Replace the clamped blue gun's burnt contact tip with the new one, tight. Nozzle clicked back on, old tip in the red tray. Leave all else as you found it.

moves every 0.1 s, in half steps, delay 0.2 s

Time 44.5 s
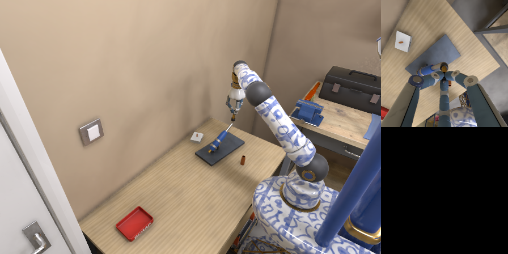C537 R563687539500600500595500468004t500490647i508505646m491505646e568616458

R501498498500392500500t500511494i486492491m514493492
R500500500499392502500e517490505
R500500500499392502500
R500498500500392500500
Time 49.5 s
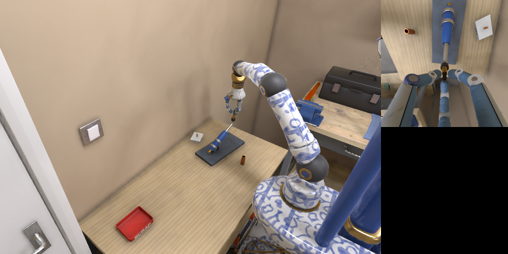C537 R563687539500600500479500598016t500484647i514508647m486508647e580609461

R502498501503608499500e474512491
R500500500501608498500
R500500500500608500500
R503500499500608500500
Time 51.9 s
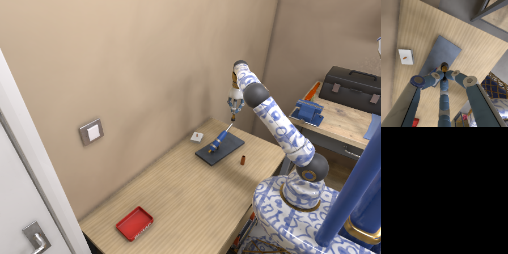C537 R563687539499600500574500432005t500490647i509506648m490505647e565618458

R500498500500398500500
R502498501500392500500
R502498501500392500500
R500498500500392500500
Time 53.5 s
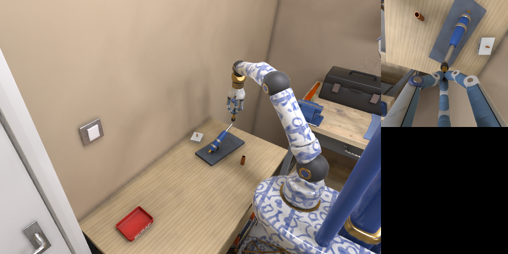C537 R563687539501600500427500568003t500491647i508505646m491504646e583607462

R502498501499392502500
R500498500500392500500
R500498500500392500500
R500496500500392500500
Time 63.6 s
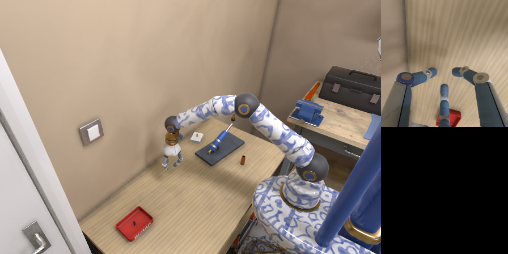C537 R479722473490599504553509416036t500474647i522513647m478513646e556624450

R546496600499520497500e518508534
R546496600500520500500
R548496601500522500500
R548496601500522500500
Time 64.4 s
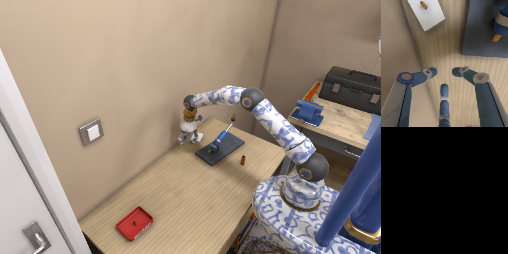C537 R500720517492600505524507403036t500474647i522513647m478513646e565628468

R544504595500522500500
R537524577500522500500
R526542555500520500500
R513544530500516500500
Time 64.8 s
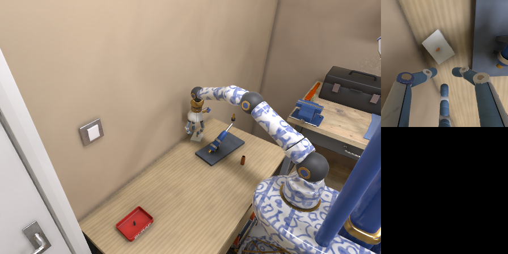C537 R509720538493600506508507401036t500474647i522513647m478513646e568639477

R505534513502512501500
R501518503
hold
R498500499
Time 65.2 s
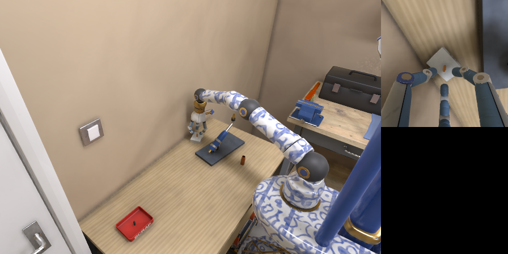C537 R513728546494600506496506400036t500474647i522513647m478513646e568649482

hold
hold
hold
hold
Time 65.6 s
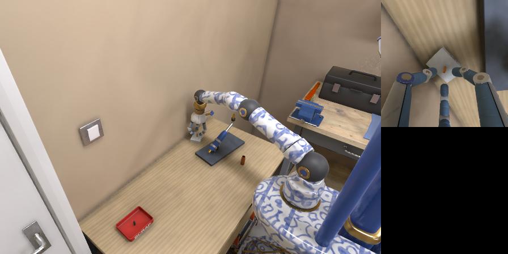C537 R513729546494600507495507400036t500474647i522513647m478513646e568649481

R502512501t500505500i495497500m504498500
R503524503
R502530505t500505500
R501528503t500505500i495497500m504498500
R502518501t500505500i495497500m504498500
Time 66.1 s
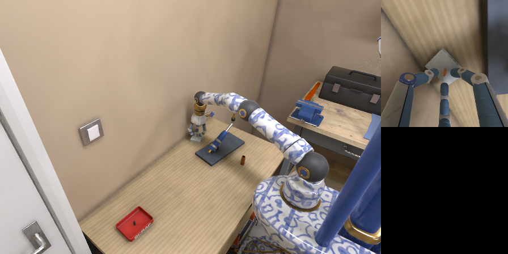C537 R513733547494600507495507400027t500479647i518511647m481511646e568651482

Rt500505500i495497500m504498500
R500500500t500505500i495497500m504498500
Rt500505500i495497500m504498500
Rt500505500i495497500m504498500
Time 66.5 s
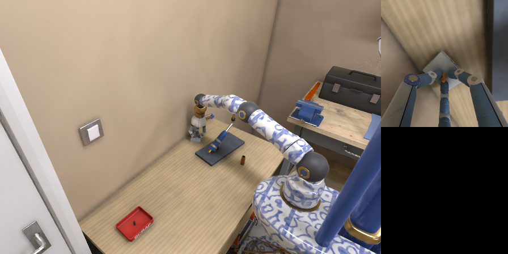C537 R514736547494600507495507400016t500485647i513508647m485509646e568653482

Rt500505500i495497500m504497500
Rt500500499i499499499m504497500
Rt500499499m504497500
Rt500503499i497497498m501499499
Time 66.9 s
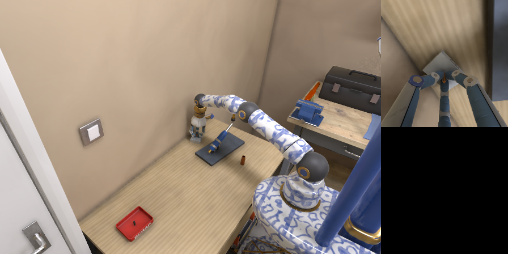C537 R513736547494600507495507400006t500489647i509506648m489506647e568653482

Rt500508498i491495496m505498497
Rt500511496i487493494m508496495
Rm509495495
Rt500508496i489493494
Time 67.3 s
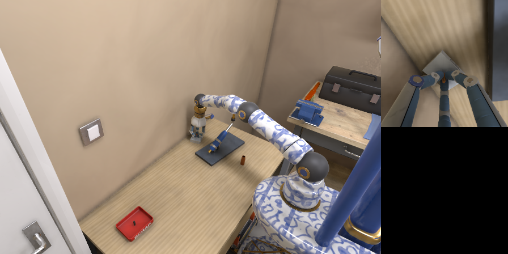C537 R513736547494600507495507400005t500490647i508505647m491505646e568653482

hold
hold
R500488500
R500474500
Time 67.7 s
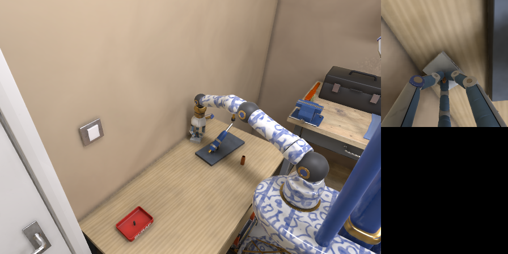C537 R513736547494600507495507400004t500491647i507505647m491505646e568653482

R504450500
R510428498498498499500
R527416494
R544414493
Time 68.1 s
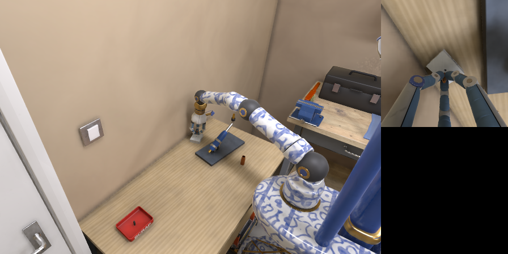C537 R514728547494600507495507400004t500491647i507505647m491505646e569650482

R556412492500500500500i489492493m510494494
R561416489t500510495i488491492m511494493
R564418488t500511494i487490491m513493492
R563416490498498499500i486490491
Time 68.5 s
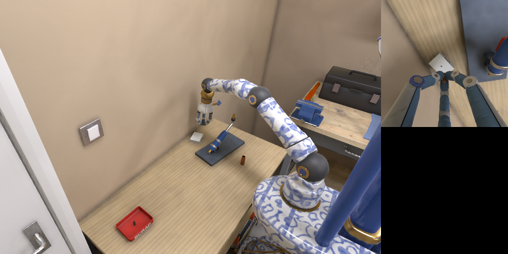C537 R524710545494600507496507400004t500491647i507505647m491505646e576633479

R563416490
R563418490499498497500e538446468
R566420489e536450468
R568426488
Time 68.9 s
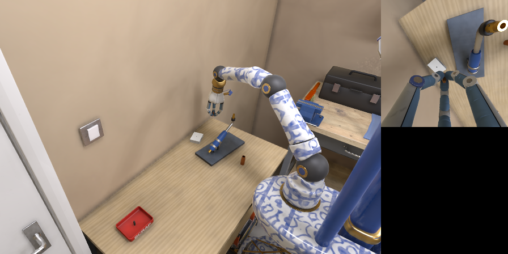C537 R537692543494600507497507400003t500491647i507505647m491505646e586617474

R577440488
R580460487498498499500
R571492487
R559520490t500509495i488492492m511494494
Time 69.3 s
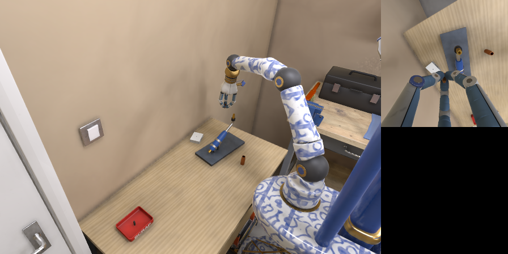C537 R553678540494600507498507400003t500491647i507505647m491505646e595606467

R535530495t500508496i490493494m508495495
R514526497
R503516499
Rm509495495
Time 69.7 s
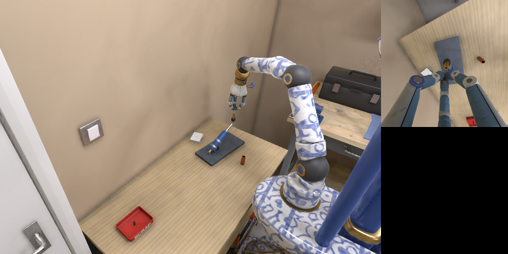C537 R563681539494600506499506400004t500491647i508505647m491505646e601601463

hold
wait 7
R499500502
hold
hold
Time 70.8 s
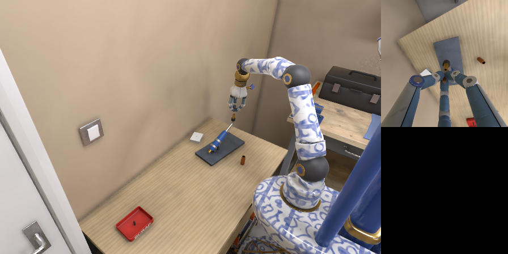C537 R563683539494600506499506400004t500491647i508505647m491505646e601602463

hold
R501502498
R501506498500498496500
R502508501498498495500
R500510500
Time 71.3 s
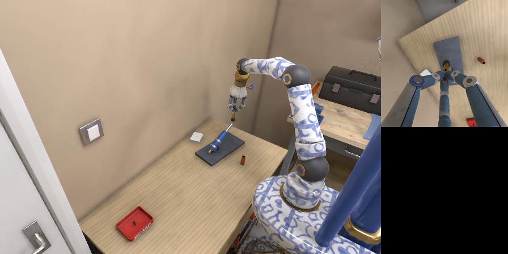C537 R564683539495600506499506400004t500491647i508505647m491505646e601602464

R503512499
R501512498
R500510500
R500508500
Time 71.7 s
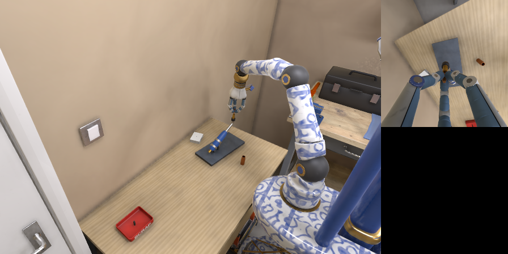C537 R564685539497600505500505400004t500491647i508505647m491505646e600603465

R500506500
R500504500
R500504500
R500500500t500509495i488492492m510494494
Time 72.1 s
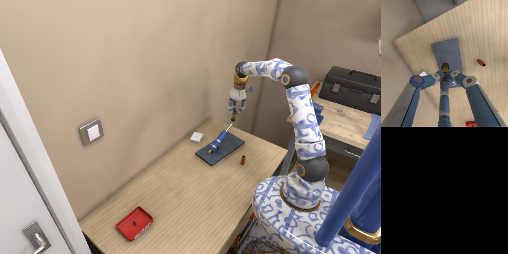C537 R564687539497600505500505400004t500491647i508505647m491505646e600603465

hold
Ri488493493
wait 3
R500500500498510499500
R499500502496518498500t500508496i490493494m509495495
R497500501496524498500i491493494
R497500501496528498500t500507497i492494495m507496496
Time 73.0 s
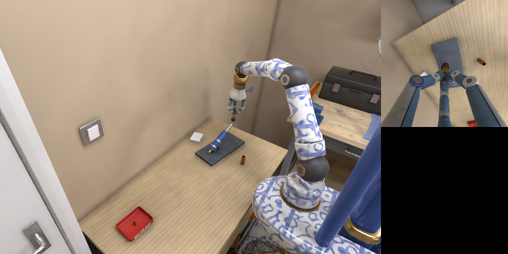C537 R564687539497600504495504400004t500490647i507505647m491505646e600603465

R497500501494530498500i491494495
R499500502494528498500t500508496i490494494m508495496
R499500502496516498500i489493493m508495495
Rm509494495
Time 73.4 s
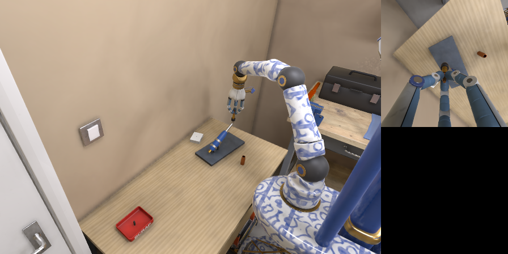C537 R564687539499600501474501403004t500490647i508505647m491505646e598605466

R498500499500502500500t500508496
Rm508494495
hold
R499500502500502500500t500509495i487492492m510494494
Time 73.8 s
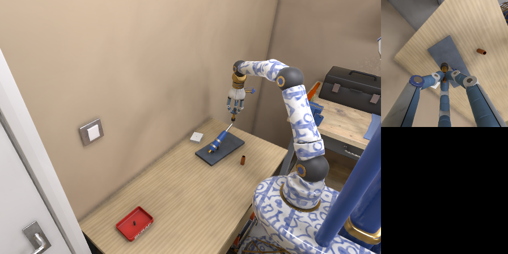C537 R564687539500600500469500405004t500491647i508505647m491505646e597606467

R499500502500514500500t500511494i485491491m511493493
R500500500500532500500i485491490
R498500499500558500500m512492492
R498500499500580500500
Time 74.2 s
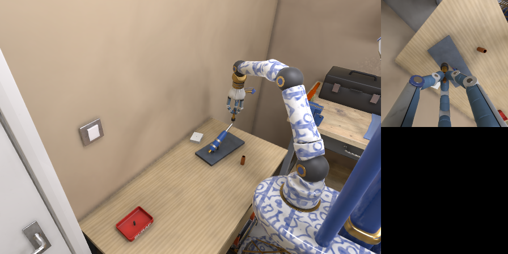C537 R564687539500600500462500407003t500491646i508505647m491506646e597606467

R497500501501594498500
R497500501501604498500
R497500501500608500500
R499500502500608500500
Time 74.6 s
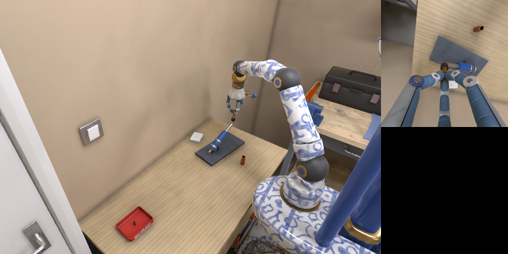C537 R564687539501600500416501446003t500491646i508505647m491505646e594606466

R499498502500608500500
R499498502500608500500
R499498502500608500500
R499498502501608498500
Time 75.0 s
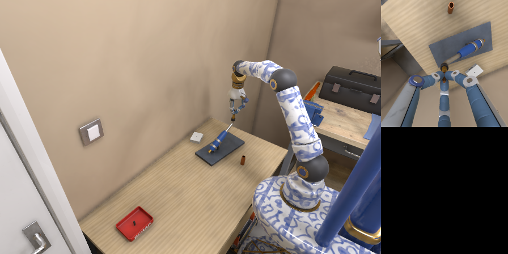C537 R563687538500600499403500522003t500490647i508505647m491505646e590606465

R499498502503606499500
R499498502503606499500m511493493
R499498502500608500500
R499498502500608500500
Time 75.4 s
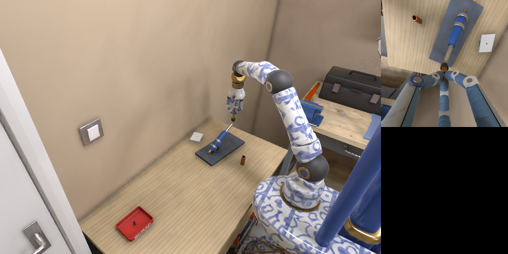C537 R563687539500600500448500585003t500490647i508504647m491505646e586607463

R501498503500608500500e474508491
R501498503503608499500
R501498503503606499500
R502498501500606500500
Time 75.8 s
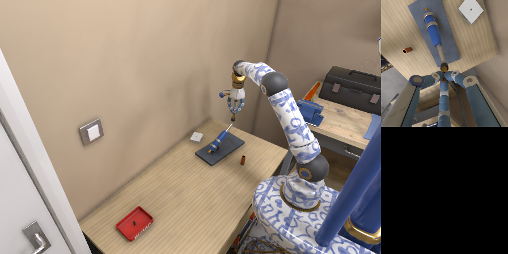C537 R563687539500600499526501597003t500490647i507504647m491505646e582608462

R502498501500606500500
R500496500501606498500
R500496500501608498500
R500496500502608501500
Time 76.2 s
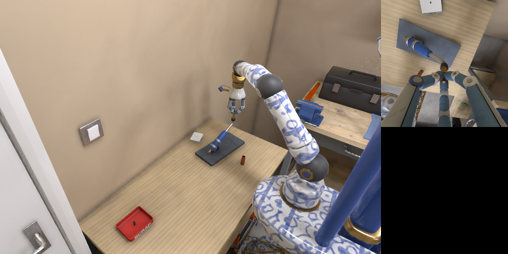C537 R563687539500600500587501550003t500490647i507505647m491505646e577610460

R500496500502606501500
R500494500501606498500
R500494500501606498500
R500494500500600500500
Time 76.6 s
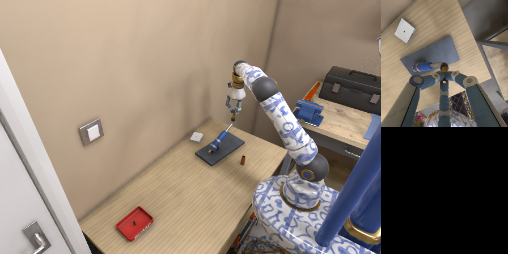C537 R563687539499600500596501472003t500491646i507505647m490505646e573612459

R500494500500564500500
hold
hold
hold
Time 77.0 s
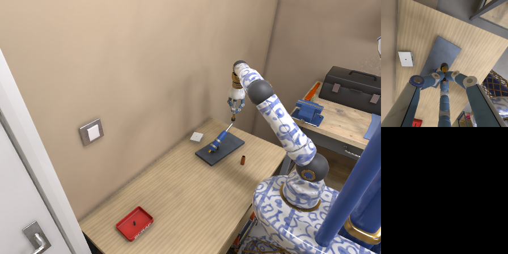C537 R563687539500600500565500424004t500491646i507505647m490506646e569615458

R500500500500500500500
hold
R500498500
hold
R500500500500500500500i486490491m513492492
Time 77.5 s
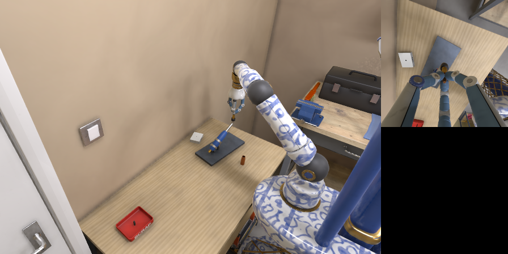C537 R563687539500600500565500424003t500491646i507505647m490505646e569615458

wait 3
R500496500500498500500t500508496i490493494m509494495
R500494500500494500500t500502499i497498499m503498499
R500494500500482500500t500499500i501500500m499500500
R500494500500466500500t500499500i501500500m499501500
R500496500500444500500t500499499i501501499m499501499
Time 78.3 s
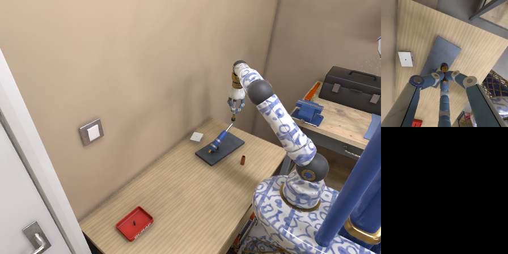C537 R563687539500600500568500426005t500490647i508506648m490506647e569615458

R500498500499422502500t500498499i502501499m498501499
R500500500499406502500t500495500i505503500m496502500
R500500500500396500500i505502499m497502500
R500500500500392500500i503501500m499501501
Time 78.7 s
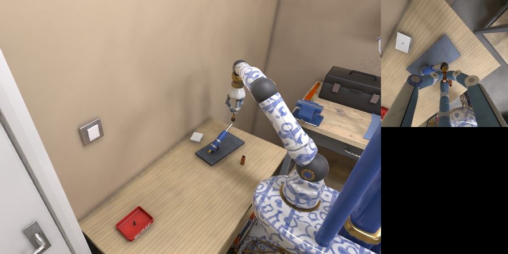C537 R563686539500600500594500465010t500488646i510507647m488507646e572613459

R500500500499392502500
R500500500499392502500
R500500500500392500500
R500500500500392500500
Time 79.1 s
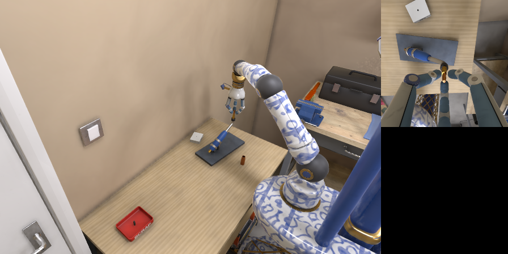C537 R563687539499600500590501543017t500484647i514509647m486508647e577610460

R500500500500392500500
R500500500500394500500e513496506
R500500500498392499500
R500498500498392499500
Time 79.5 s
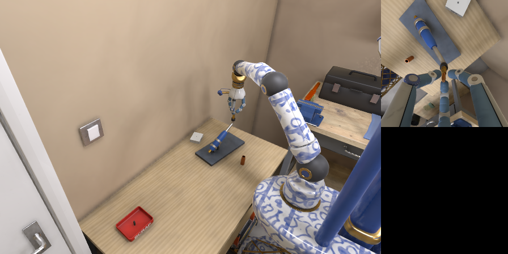C537 R563687539500600500532500595017t500484647i514509647m486508647e582608461

R500498500499392502500
R501500498499392502500
R501502498500392500500
R500500500500392500500
